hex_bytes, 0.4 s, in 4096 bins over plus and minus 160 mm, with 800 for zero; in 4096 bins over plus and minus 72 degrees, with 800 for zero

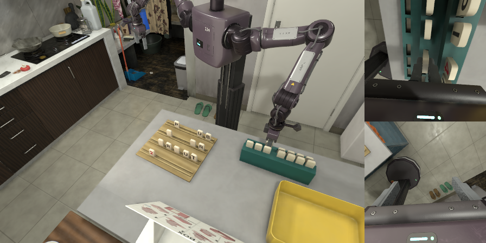R -300 553 1315, 0 100 0, -55 0 84, 110. L 387 833 680, 0 100 0, -48 0 -88, 11. Base. Camera 943, -5 69 72, 100 6 0

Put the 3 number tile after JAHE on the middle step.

8008008008008008000007F1800813800800800FFF800800800
